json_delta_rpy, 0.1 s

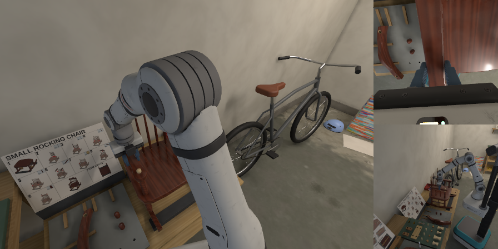R 477 265 354, 1 0 -100, 40 -92 0, 34. Base. Camera 7 133 907, 75 -16 -64, -20 -98 0

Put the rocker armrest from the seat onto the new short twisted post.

{"arm": {"position": {"x": -0.3, "y": 0.0, "z": -4.8}, "grip": 0.00}}
